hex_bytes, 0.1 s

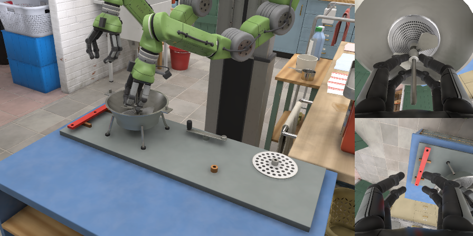R -252 382 1116, -22 95 -21, 94 15 -31, 37, tips 18 -27 147, 18 26 147, -18 26 147, -18 -26 147. L -127 470 933, -32 94 -9, 27 0 -96, 16, tips 19 16 147, 18 -16 146, -18 -6 143, -18 6 143. Base. Camera 595, 2 48 87, 100 -4 0

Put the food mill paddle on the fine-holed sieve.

800800800800800800B4D80080080080080080080080080080080080080B7FF816800800800FD9800800800800800800800800800800800800800800800
